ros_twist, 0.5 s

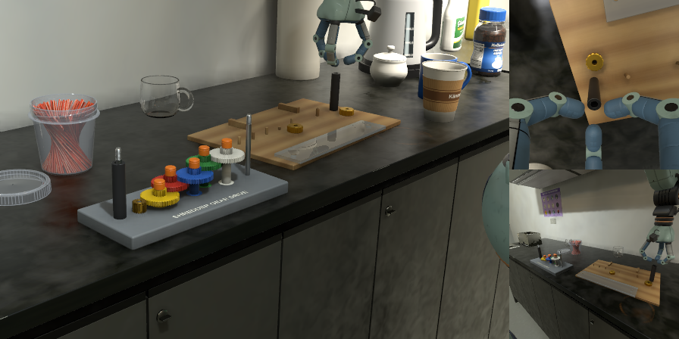R 544 -137 106, 0 0 -100, 55 83 0, 24, tips 0 -20 132, 18 10 132, -18 10 132. Base. Camera -505 1048 447, 69 -64 -34, -67 -74 3

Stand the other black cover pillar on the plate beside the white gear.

twist: {linear: {x: 0.003, y: -0.002, z: -0.021}, angular: {x: 0.00, y: 0.00, z: 0.00}}
gripper: {position: 0.024}
thumb: {thumb_x: 0.000, thumb_y: 0.000, thumb_z: 0.000}
index: {index_x: 0.000, index_y: 0.000, index_z: 0.000}
middle: {middle_x: 0.000, middle_y: 0.000, middle_z: 0.000}
cmd_vel: {linear: {x: 0.000, y: 0.000}, angular: {z: 0.000}}
